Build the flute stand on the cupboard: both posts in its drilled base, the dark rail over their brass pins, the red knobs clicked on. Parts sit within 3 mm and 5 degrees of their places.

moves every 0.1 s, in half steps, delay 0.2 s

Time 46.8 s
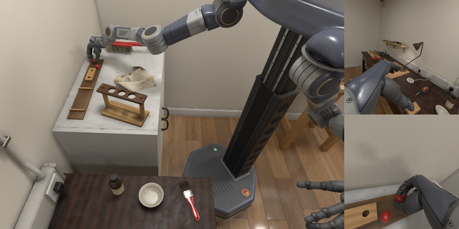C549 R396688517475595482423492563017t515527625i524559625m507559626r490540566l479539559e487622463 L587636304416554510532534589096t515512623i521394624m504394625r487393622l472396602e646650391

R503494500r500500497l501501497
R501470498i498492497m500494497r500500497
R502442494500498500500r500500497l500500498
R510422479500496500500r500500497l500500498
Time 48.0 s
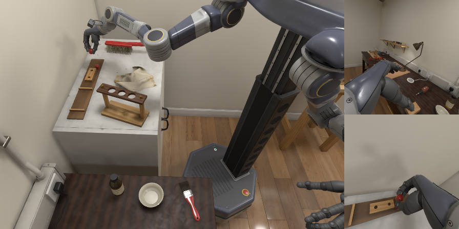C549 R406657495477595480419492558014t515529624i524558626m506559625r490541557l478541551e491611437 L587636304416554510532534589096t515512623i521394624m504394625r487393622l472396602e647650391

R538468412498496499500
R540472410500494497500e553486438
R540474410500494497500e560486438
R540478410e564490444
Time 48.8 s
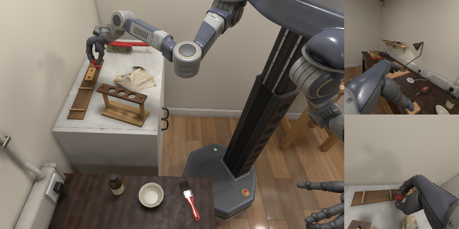C549 R423645454479595479416493553014t515529624i524558626m506559625r490542556l478542551e515606408 L587636304416554510532533589096t515512623i521394624m504394625r487393622l472396602e646650391

R536508415500496497500
R528522437e551510483
R520532462498496499500
R509528484
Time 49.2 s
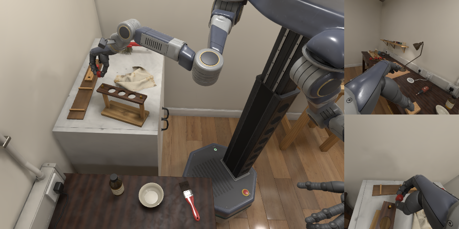C549 R431645435481596478414494550014t515529624i524558626m506559625r490542556l478542551e531608400 L587636303416554510532533589096t515512623i521394624m504394625r487393622l472396602e646650391

R501518498
R500508503500500500500
hold
hold
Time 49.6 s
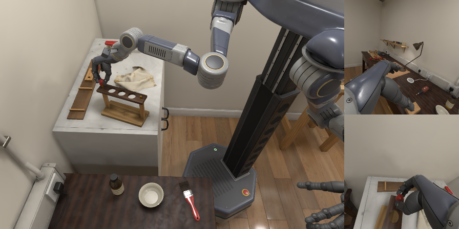C549 R432651431481596477413495549014t515529624i524558626m506559625r490542556l478542551e536610399 L587636304416554510532533589096t515512623i521394624m504394625r487393622l472396602e646650391

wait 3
R500500503
R499500504
R500502506
hold
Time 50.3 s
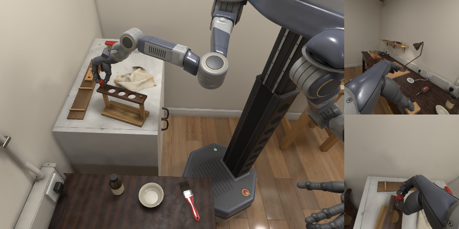C549 R432651431481596477413495549014t515529624i524558626m506559625r490542556l478542551e536611399 L587636303416554510532533589096t515512623i521394624m504394625r487393622l472396602e646650391

hold
R500498503t500513496r500501500
hold
hold
R500500503
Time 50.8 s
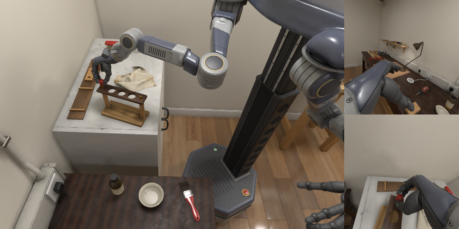C549 R432651431481596477413495549014t515529624i524558626m506559625r490542556l478542551e536611399 L587636303416554510532533589096t515512623i521394624m504394625r487393622l472396602e646650391

R499504502
R500508503
R500510503
R502512501
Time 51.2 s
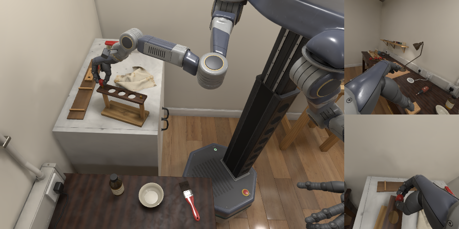C549 R432651431481596477413495549014t515529624i524558626m506559625r490543556l478542551e535611400 L587636303416554510532533589096t515512623i521394624m504394625r487393622l472396602e646650391

R502512501
R503510503
hold
R500500503
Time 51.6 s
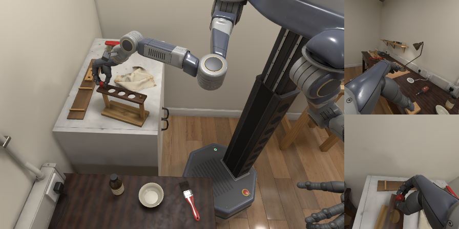C549 R432654431481596477413495549014t515529624i524558626m506559625r490543556l478542551e536612400 L587636303416554510532533589096t515512623i521394624m504394625r487393622l472396602e646650391

hold
hold
R502500504t500509498i499495498m500496499
Rt500503500i500498500m500499500
Rt500499500i500501500m500501500
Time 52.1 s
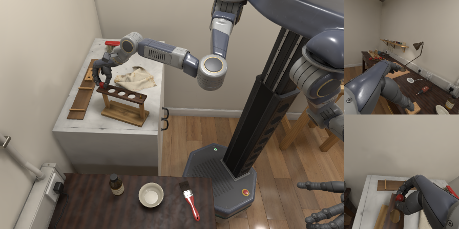C549 R432655431481596477413495549014t515529624i524558626m506559625r490543556l478542551e536613400 L587636303416554510532533589096t515512623i521394624m504394625r487393622l472396602e646650391

R500500503t500498500i500502500m500502500
Rt500497499i500504499m500503499
R502498501i500503500m500503500
R502490501508500497500m500502500
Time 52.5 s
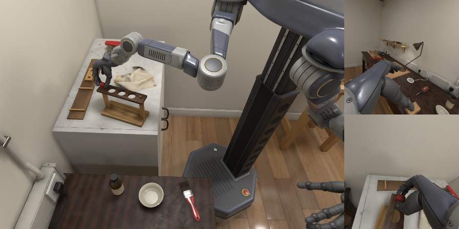C549 R432655431481596477413495549018t514527624i524559626m506561625r490543556l478542551e536613400 L587636303416554510532533589096t515512623i521394624m504394625r487393622l472396602e646650391

R503478500516502493500t501505501i500495500m500496501r500497510l501497509
R504474498521502491500t501505501i500494500
R504476498521502491500m500495500
Rt500506500m500496500
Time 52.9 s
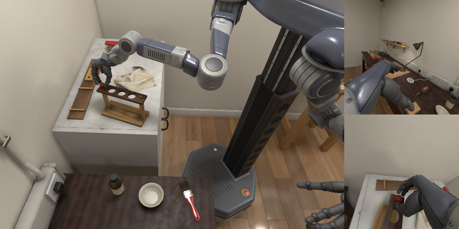C549 R432653431484597483413494550021t514526624i524561626m506562625r490542558l479540553e536612400 L587636303416554510532533589096t515512623i521394624m504394625r487393622l472396602e646650391

R502496504
Rt500506500m500498500
R500502503500500500500t500502499i499499499m500498499
R500504503t501507498i499496499m500496498r500500499l500501499
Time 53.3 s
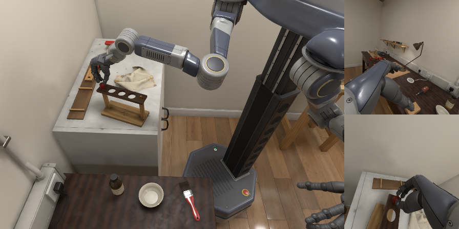C549 R433650431488599493414493550008t515533625i524556626m506557626r490540566l479539559e536612400 L587636303416554510532533589096t515512623i521394624m504394625r487393622l472396602e646650391

R500506503t500502500i499500500m500501500r500501500l500501500e501496498
R502508501i500501501m500502501
R502510501i501502500m500502501r500500501l500500501
R502512504
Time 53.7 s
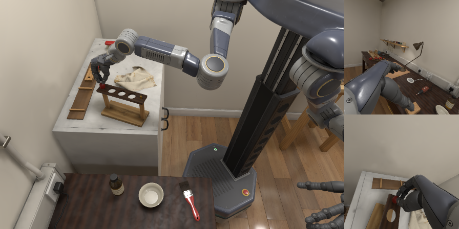C549 R433651431488599493414493550000t516539623i523554625m506554625r490540566l479539559e536612400 L587636303416554510532533589096t515512623i521394624m504394625r487393622l472396602e646650391

R502516504
R500520503
R502522501t498498501
R500522503m500498499
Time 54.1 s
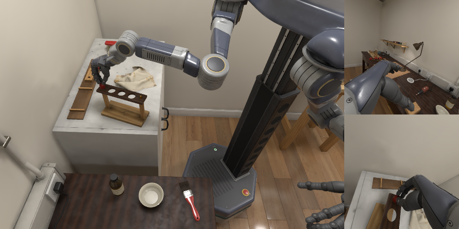C549 R433652431487599493414492550003t516539624i524556625m506557626r490540567l479539560e536612400 L587636303416554510532534589096t515512623i521394624m504394625r487393622l472396602e646650391

Rt498497501i499499500
Rm500497498
Rt497496501m500496498
R500514503t497491501i499503500m500501498
R497488513498498499500t497480501i500514500m500511499
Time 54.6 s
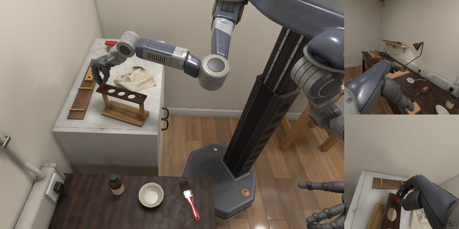C549 R433652431486599493414492550003t516540624i524557625m506558626r490540567l479539560e536613400 L587636304416554510532534589096t515512623i521394624m504394625r487393622l472396602e646650391

R491460529497498503500t498475500i500518500m500517499
R480454557496498505500t500485499m500512500e462468504
R475472581496496502500t501498500i500504500m500505501e440470515
R471490596496494502500t502504500m500500501e428480526
